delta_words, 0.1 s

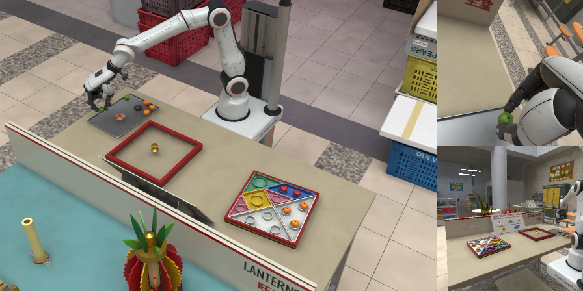R -491 1253 1676, 0 100 0, -97 0 -23, 8, tips 22 46 176, 22 87 178, 9 64 89, -15 61 80, -31 59 72. Base. Camera 1348, 2 66 75, 100 -2 0

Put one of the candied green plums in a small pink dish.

R right 51 near 32 ccw 6 close 8t501509498i501492498m500500501r500500500l501500501 B500500500
